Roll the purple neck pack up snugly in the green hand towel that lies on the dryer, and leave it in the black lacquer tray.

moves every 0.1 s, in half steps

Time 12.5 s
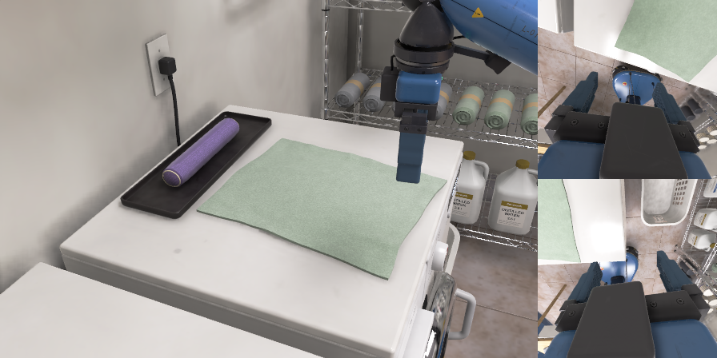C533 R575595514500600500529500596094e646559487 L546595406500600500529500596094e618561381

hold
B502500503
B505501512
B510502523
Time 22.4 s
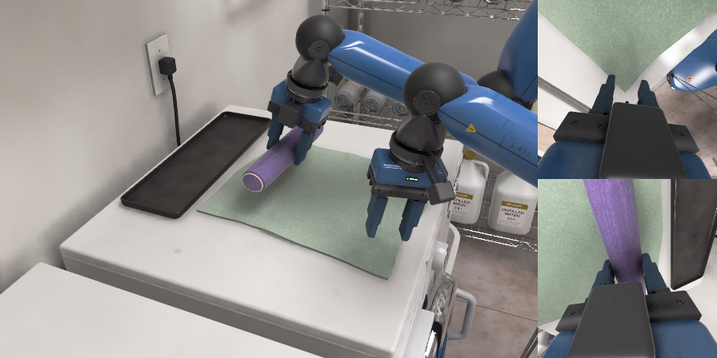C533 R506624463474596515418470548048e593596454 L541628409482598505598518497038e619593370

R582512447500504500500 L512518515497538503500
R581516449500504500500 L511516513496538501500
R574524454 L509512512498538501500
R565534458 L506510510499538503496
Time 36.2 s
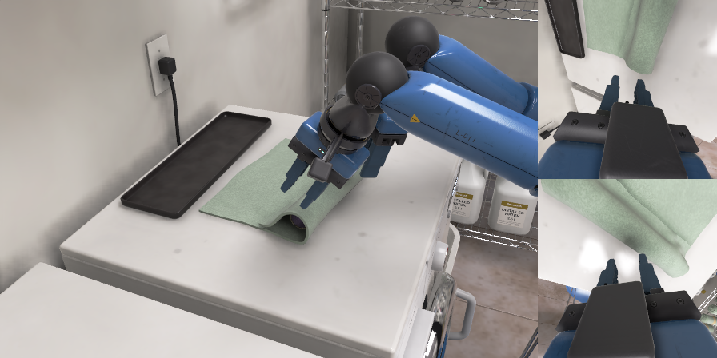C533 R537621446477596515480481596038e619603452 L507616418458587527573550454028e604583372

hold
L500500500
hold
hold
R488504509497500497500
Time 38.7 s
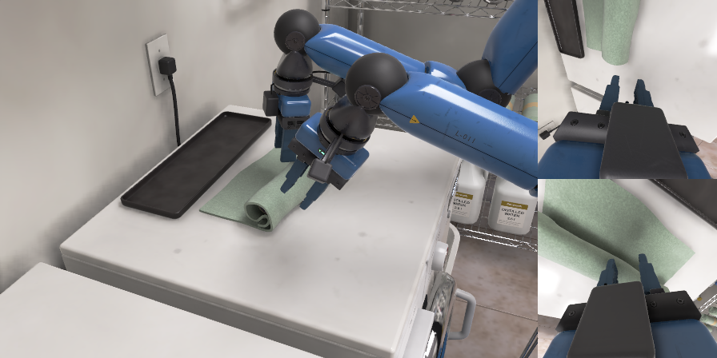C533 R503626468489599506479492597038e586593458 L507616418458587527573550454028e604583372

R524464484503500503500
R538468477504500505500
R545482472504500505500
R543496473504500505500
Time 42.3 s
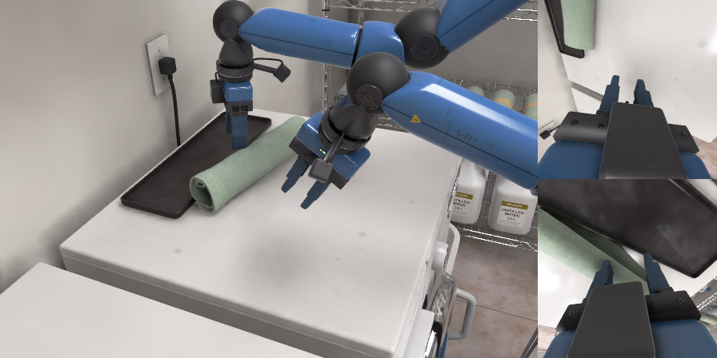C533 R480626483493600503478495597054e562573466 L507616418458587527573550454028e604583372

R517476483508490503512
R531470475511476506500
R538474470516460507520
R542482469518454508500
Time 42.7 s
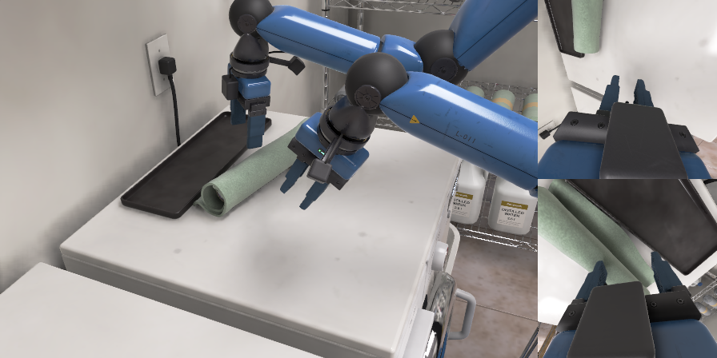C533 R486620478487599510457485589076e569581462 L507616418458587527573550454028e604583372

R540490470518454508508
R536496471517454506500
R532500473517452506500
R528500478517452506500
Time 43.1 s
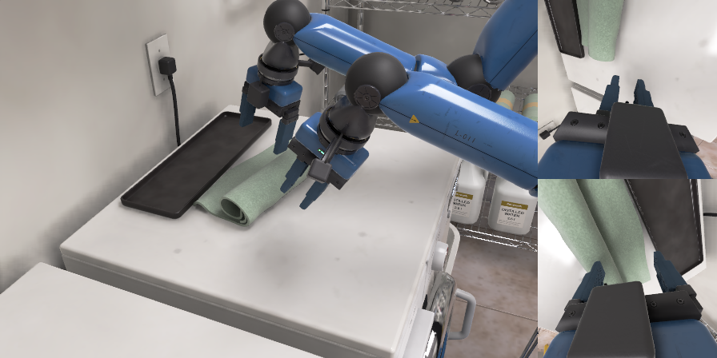C533 R494619472476596517430471565084e581590457 L507616418458587527573550454028e604583372

R520500484516456507500
R510500492510474505500
R503500497
hold
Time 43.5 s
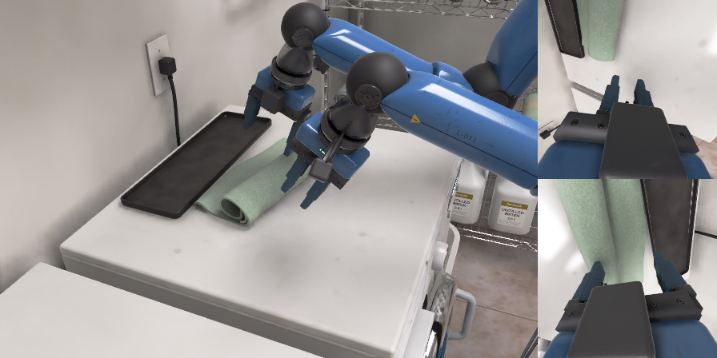C533 R496619470471594519421465551084e587594456 L507616418458587527573550454028e604583372

hold
R520498484496502495500
R541498467494506490500
R545512466493508488500
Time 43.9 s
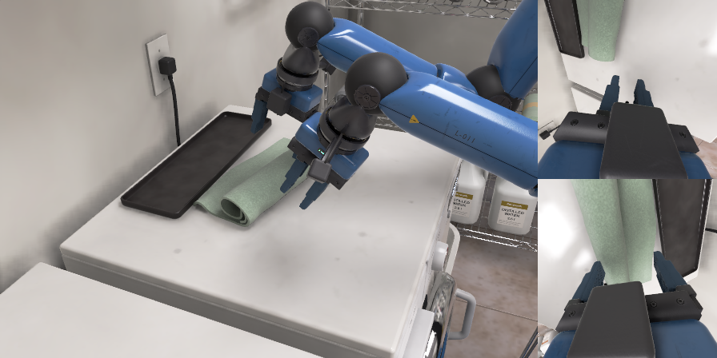C533 R501619466476596517421471554084e589594455 L507616418458587527573550454028e604583372

R536530471492506490497
R516550485493504492500
R498560501495504493500
R492556507
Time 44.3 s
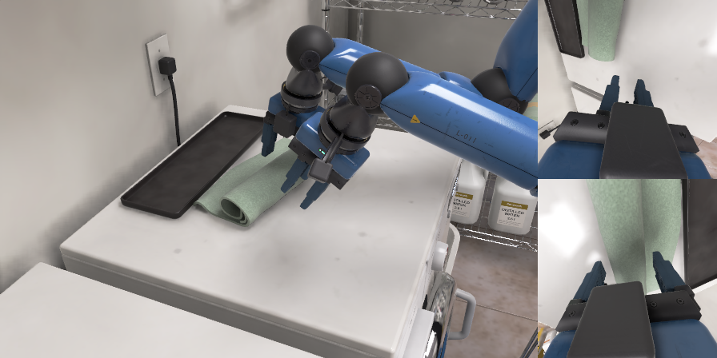C533 R504631463482597513422478558081e591595454 L507616418458587527573550454028e604583372

R492544507
R497524503
hold
hold
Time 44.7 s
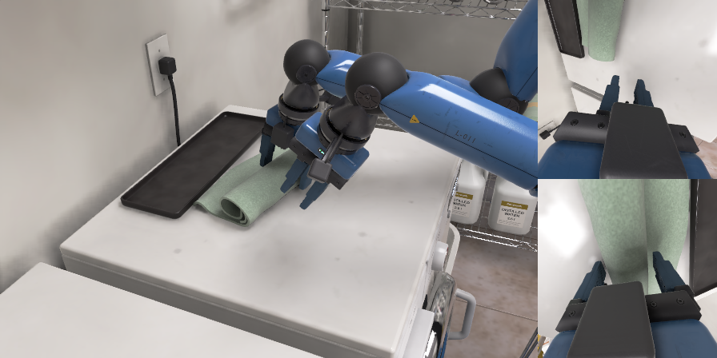C533 R503635464482597513422478558081e592596455 L507616418458587527573550454028e604583372

R500500500500500500473
R500500500
hold
hold
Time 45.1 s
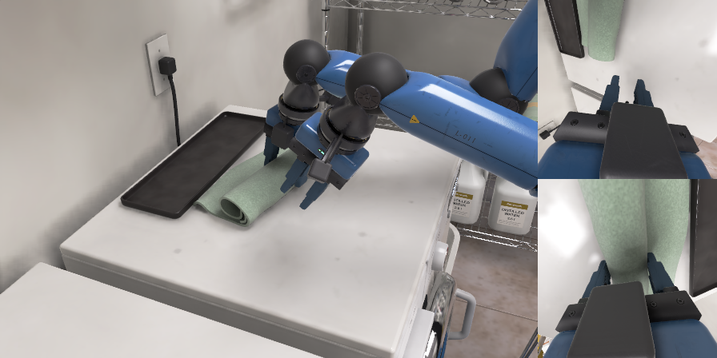C533 R503635464482598513422478558058e592596454 L507616418458587527573550454028e604583372

hold
hold
hold
R502500499500500500495
hold
hold
hold
R500500500
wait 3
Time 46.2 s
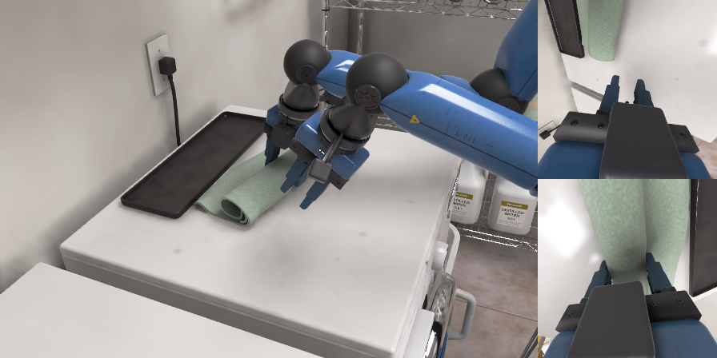C533 R503635464482597513422478558058e592596454 L507616418458587527573550454028e604583372

R509500490500494500500
R519500482500490500500
R524498478500488500500
R526498477500488500500
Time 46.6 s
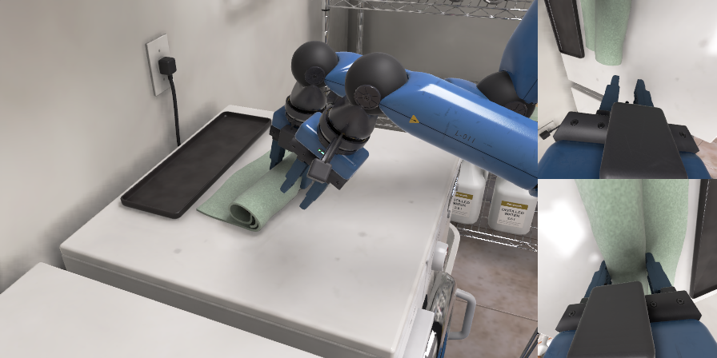C533 R506635461481597512418477553058e595597454 L507616418458587527573550454028e604583372

R524500478500488500500
R521500481500488500519
R513498489
hold
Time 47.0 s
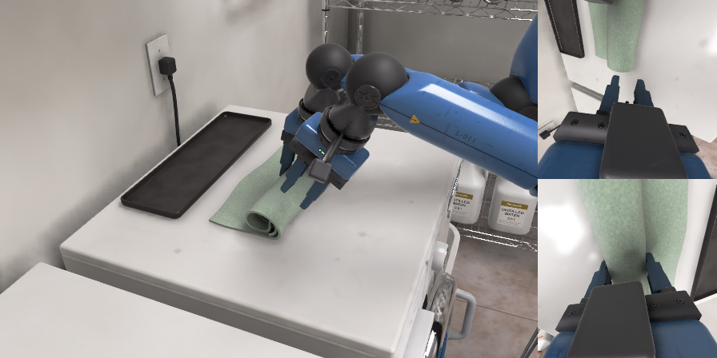C533 R511635457480597511414477546064e600599453 L507616418458587527573550454028e604583372

hold
R501498502
R502486499
R506474498498502501500
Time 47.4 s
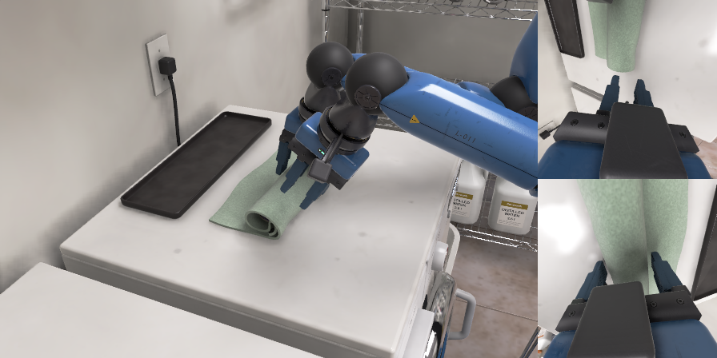C533 R511634457480597511414477546076e599599453 L507616418458587527573550454028e604583372

R507466497496516501500
R509462496494534500492
R509460495490546502500
R510460494489550504477
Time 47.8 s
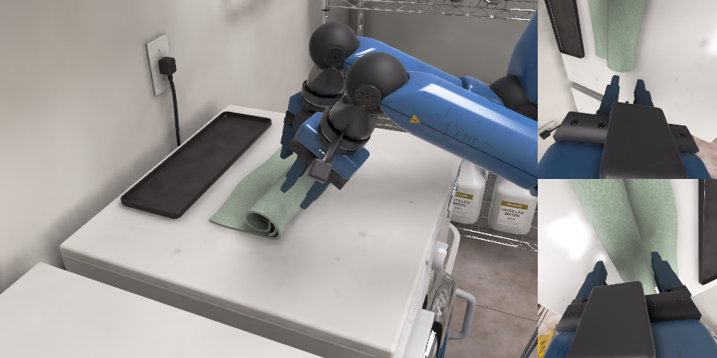C533 R513626456481598510427479566076e598598453 L507616418458587527573550454028e604583372

R513462495489552504500
R516468498491552504467
R517484500491552504500
R518500502489548504500
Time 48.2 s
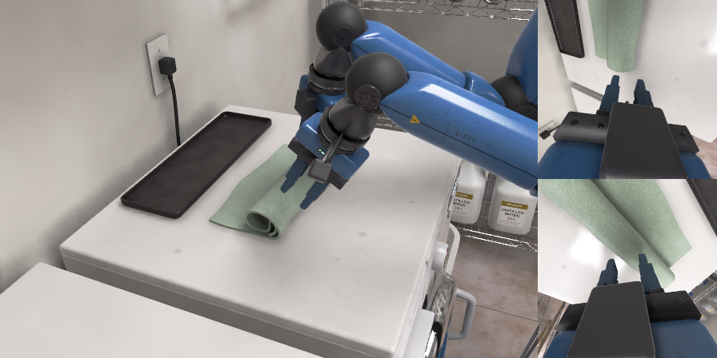C533 R516619456482598510460483590038e598598452 L507616418458587527573550454028e604583372

R511502502493530503500
R504500500
hold
hold
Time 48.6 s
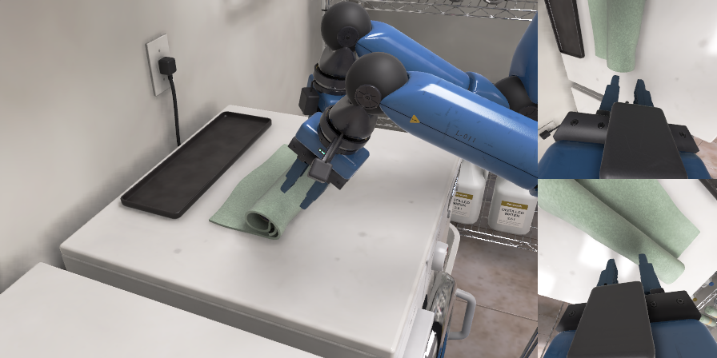C533 R517620456482598509473486595038e599599453 L507616418458587527573550454028e604583372

R503522497497500493500
R507542495492500486500
R505542496492498484500
R500534500492498486500
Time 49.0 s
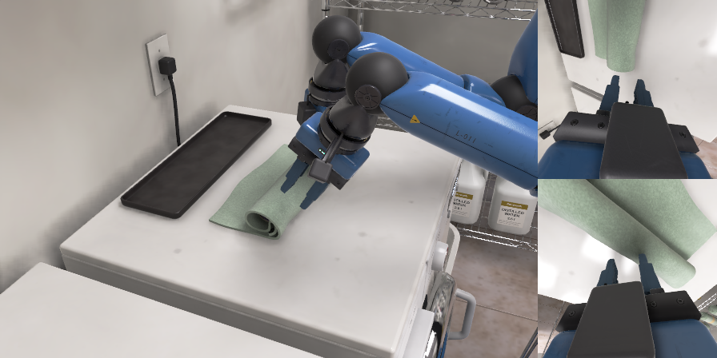C533 R518627455490599505471492595038e598598453 L507616418458587527573550454028e604583372

R484518508
R468502517
R461502521499500498500
R457500523
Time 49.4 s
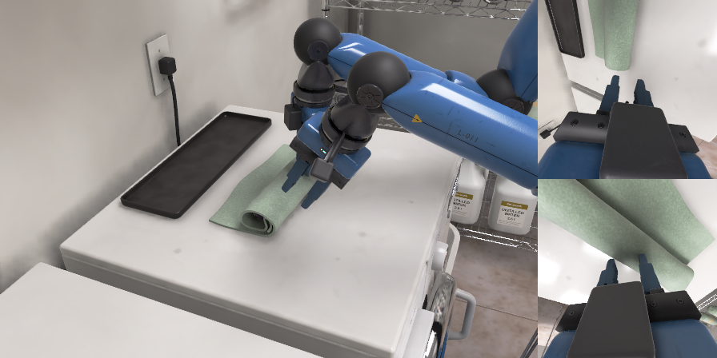C533 R513627458494600504471494596038e592596454 L508616418457586527573550454028e604583372

R456500524
R459502522
R475502512
R491504504
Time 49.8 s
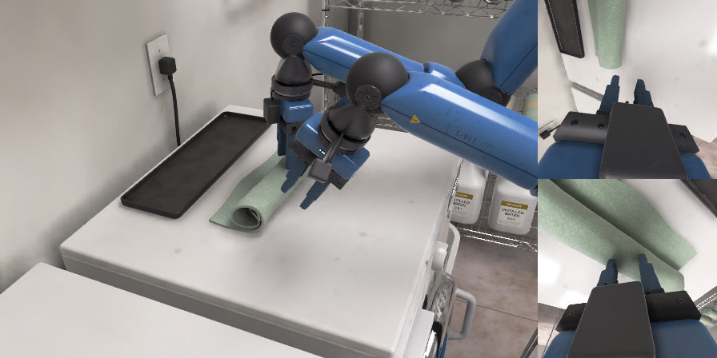C533 R505626462494600503471495596038e584592456 L507616418458587527573550454028e604583372

R498506501
hold
R496506501
R480506510
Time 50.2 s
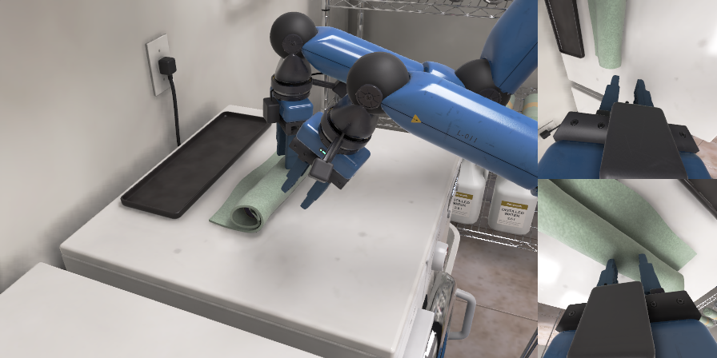C533 R505626462494600503471495596038e584592456 L507616418458586527573550454028e604583372

R464504518
R459504522
R457504523
R456508524
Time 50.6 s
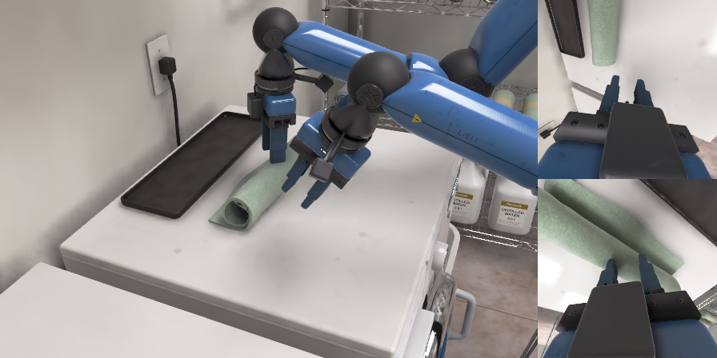C533 R497625466494600503471496596038e577587458 L508616418457586527573550454028e604583372

R456510524
R457514523
R457518523
R459522522
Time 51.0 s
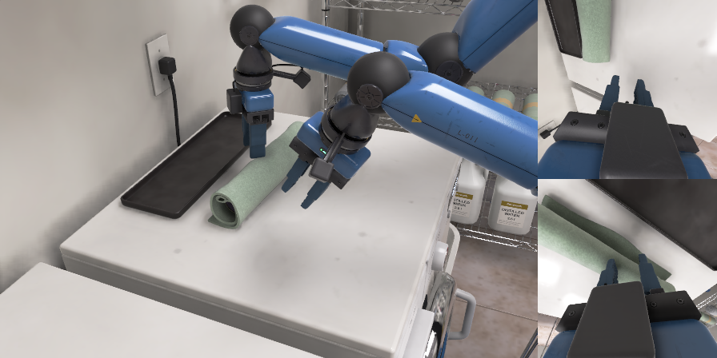C533 R488625471494600503471496596038e569581461 L508616418457586527573550454028e604583372

R462524519
R470524516
R477518513
R482500509
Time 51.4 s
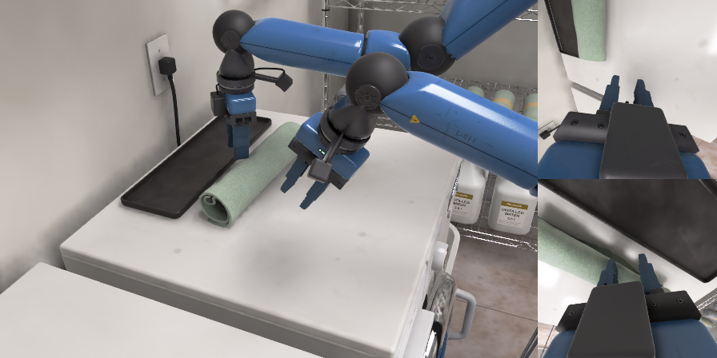C533 R480628475494600503471496596038e563575463 L507616418458587527573550454028e604583372

R487480505
R499462498503496503500
R513454491504490505509
R528460483508474505500
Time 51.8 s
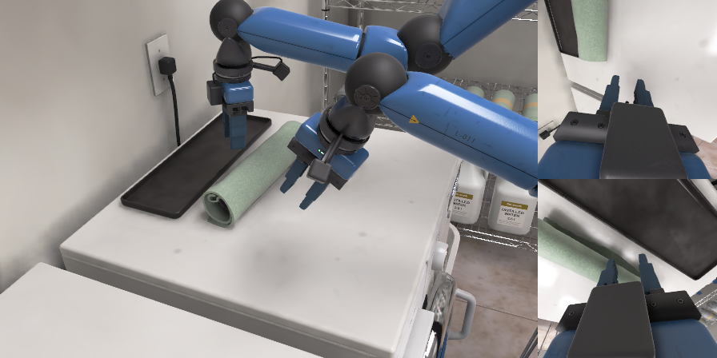C533 R480621475493600504468493594038e563575462 L507616418458587527573550454028e604583372

R537470479514460508523
R541482473516454509500
R540492472516452509536
R539500474518452508500
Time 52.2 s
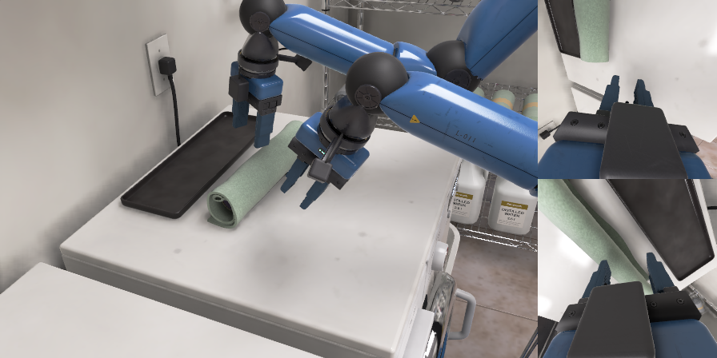C533 R489617469483598511439480577069e574585457 L507616418458587527573550454028e604583372

R536504476518452508513
R528506478516452509500
R520504486514458509500
R512502491508474505500
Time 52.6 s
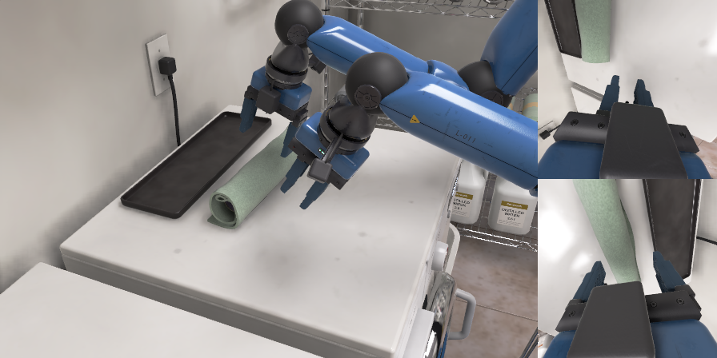C533 R495618465471594516419467548082e586593454 L507616418458587527573550454028e604583372

hold
hold
R498500501500500500500
hold
